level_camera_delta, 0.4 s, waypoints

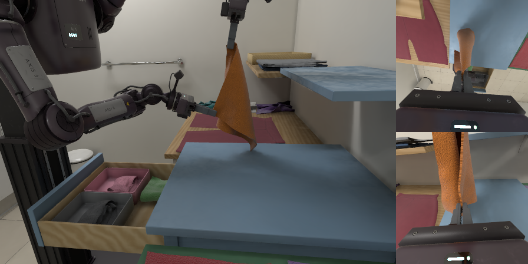R 42 208 789, 94 34 4, 4 0 -100, 3. L 102 -6 794, -17 98 5, -10 3 -99, 3. Base. Camera 510, -1 33 94, 100 4 0

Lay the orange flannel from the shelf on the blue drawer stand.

R496495486500486500498 L499496498503511497501 B500500500
